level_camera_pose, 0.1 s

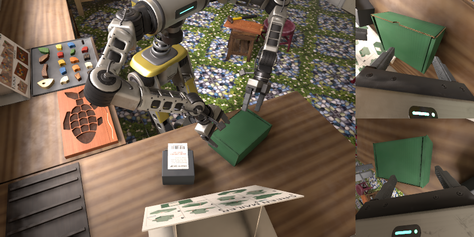R 167 738 546, 55 83 6, -48 38 -79, 95. L 315 748 684, -23 81 -54, 73 51 45, 95. Base. Camera 867, 0 77 64, 100 0 0
R542684387555583506452538421095 L579687421477581446573551545095 B500500500

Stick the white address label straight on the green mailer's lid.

R536676380553583483461506408095 L578679419479583448574548548095
